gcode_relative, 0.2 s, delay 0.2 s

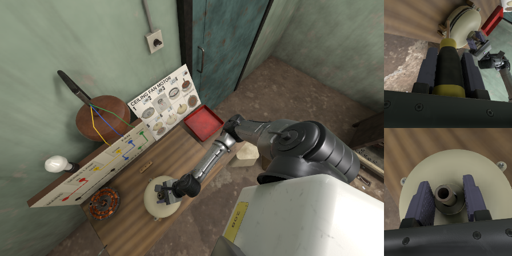R 320 21 938, 56 60 -57, 73 -68 -1, 39. L 374 383 1064, 9 -70 -71, 24 -67 70, 29. Base. Camera 193 -52 1674, 23 -37 -90, -85 -53 0

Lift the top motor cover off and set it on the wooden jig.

T1 G91 G1 X-0.2 Y0.2 Z32.0 A0.0 B0.0 C0.0 S1.2
T2 G91 G1 X0.0 Y0.0 Z0.0 A0.0 B0.0 C0.0 S0.0
